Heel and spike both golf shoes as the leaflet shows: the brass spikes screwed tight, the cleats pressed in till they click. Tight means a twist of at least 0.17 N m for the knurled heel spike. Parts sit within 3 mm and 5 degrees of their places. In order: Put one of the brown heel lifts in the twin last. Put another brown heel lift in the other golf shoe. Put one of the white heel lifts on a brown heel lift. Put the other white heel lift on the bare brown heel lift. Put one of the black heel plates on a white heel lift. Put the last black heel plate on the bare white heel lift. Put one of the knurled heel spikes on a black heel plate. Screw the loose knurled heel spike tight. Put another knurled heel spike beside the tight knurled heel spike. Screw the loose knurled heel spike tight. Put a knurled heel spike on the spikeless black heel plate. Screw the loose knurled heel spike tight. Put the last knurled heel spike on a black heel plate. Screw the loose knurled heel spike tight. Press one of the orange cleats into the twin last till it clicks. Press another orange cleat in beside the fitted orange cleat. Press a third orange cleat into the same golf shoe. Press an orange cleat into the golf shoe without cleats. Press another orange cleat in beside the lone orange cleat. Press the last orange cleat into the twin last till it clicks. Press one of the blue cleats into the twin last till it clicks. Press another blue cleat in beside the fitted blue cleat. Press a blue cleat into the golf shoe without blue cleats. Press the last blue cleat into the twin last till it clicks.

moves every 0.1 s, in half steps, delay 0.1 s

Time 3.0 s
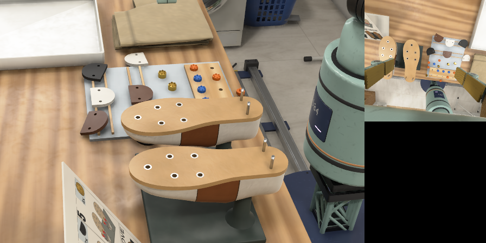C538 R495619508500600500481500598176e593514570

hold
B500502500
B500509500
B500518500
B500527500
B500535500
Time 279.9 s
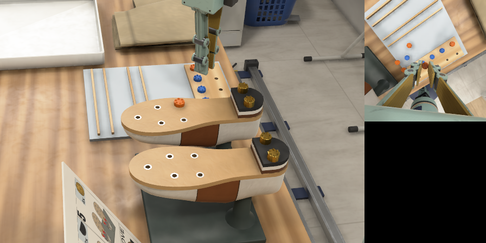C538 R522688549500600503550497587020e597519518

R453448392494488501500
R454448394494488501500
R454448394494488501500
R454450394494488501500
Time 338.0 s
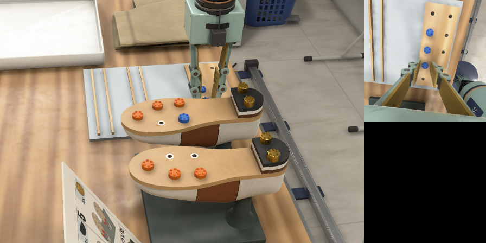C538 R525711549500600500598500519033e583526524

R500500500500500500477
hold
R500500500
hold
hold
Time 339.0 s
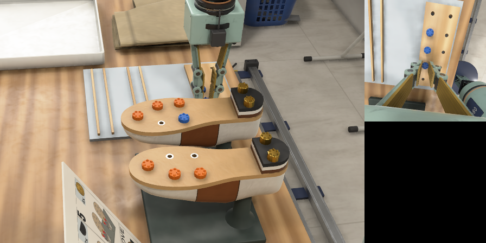C538 R525711549500600500598500519020e583526524

R488418466500486500500
R475418441500474500500
R470418417499464498500
R464418406499456498500
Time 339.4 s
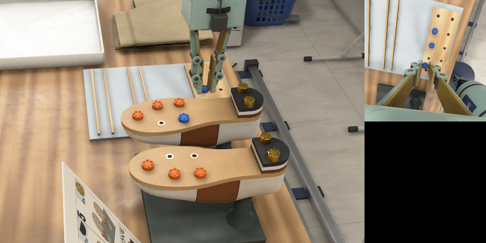C538 R523696542499600501596500528020e593520516

R463422404497452499500
R463422402495448498500
R464422402495446498500
R462426401495446498500
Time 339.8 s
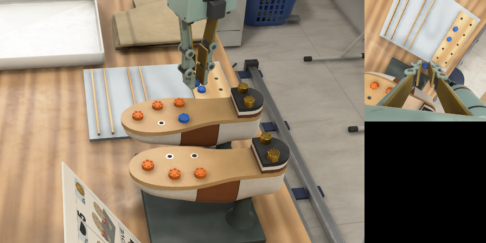C538 R516679523500600502582499558020e601515503

R460434397496448500500
R458450394496450500500
R459474391495456498500
R461496394495464498500
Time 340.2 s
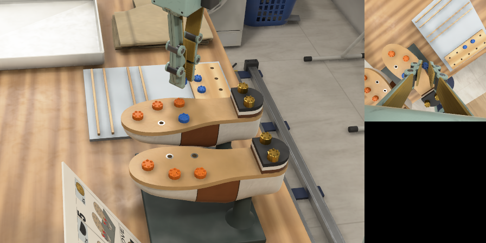C538 R507666502500600502555498584020e605514495

R464512411494472501500
R473520428494480501500
R483524453495488503500
R489526474496492502500
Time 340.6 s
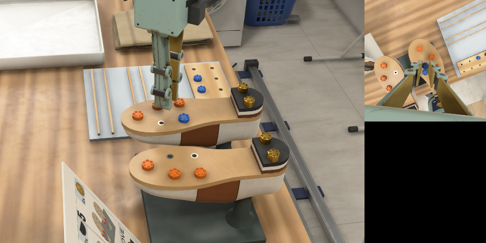C538 R501666484501600502536498593020e598516488

R495518489
hold
hold
hold
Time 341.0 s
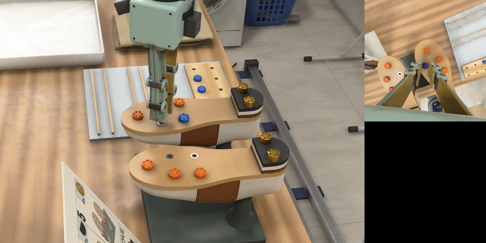C538 R499670480500600500533500594020e595517487

R500502500
R500504500
R500508500
R500510500
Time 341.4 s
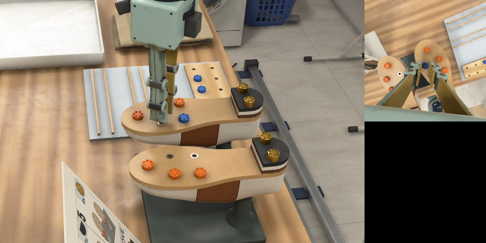C538 R499670480500600500533500594020e595517487

R500510500
R500510500
R500512500
R500512500
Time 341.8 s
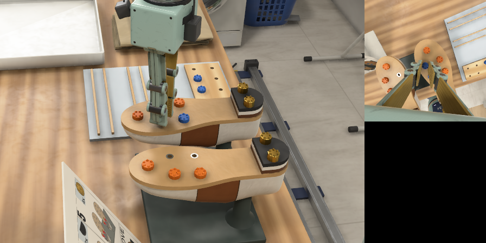C538 R499672480500600500533500594020e594518487

R500512500
R500510500
R500516500
R500520500
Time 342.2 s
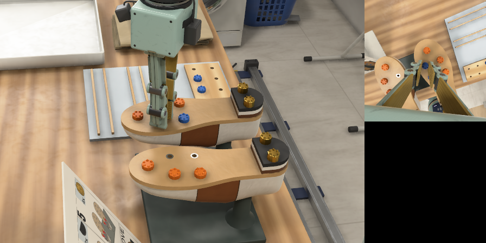C538 R499673480500600500533500594020e593518487

R500522500
hold
R501518502
R501514502
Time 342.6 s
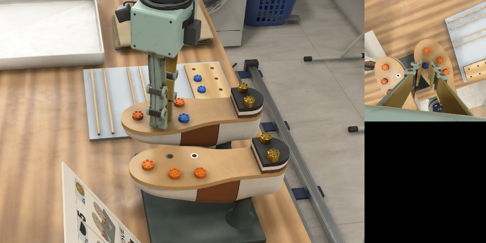C538 R499674480500600500533500594020e593518487

R501510502
R500506500
R500502500
R501496502
R501494502
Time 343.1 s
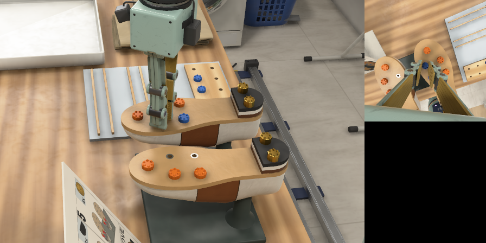C538 R499674480500600500533500594020e593518487

hold
hold
R500500500500500500500
hold
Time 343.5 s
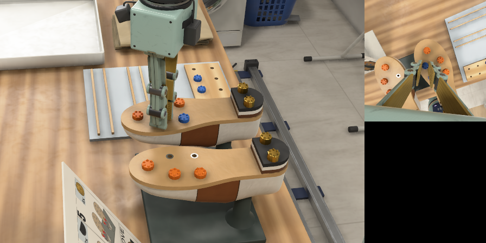C538 R499674480500600500533500594020e593518487

hold
hold
R500500500500500500513
hold
